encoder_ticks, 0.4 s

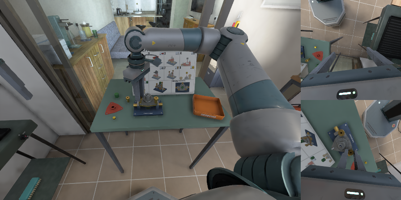R joints 105 35 -91 113 -75 92 -140, 532 -136 113, 0 0 -100, -61 79 0, 23. L joints 131 50 -109 103 117 -97 50, 542 315 236, 0 0 -100, 0 100 0, 128. Torso joints 577. Camera 132 -31 468, 68 -28 -68, -38 -93 0
3246,2448,1016,3330,1191,3100,457,23,3538,2621,803,3218,3384,941,2615,128,577

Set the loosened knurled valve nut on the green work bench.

3240,2447,1024,3329,1188,3107,331,0,3538,2621,803,3219,3383,942,2615,128,578
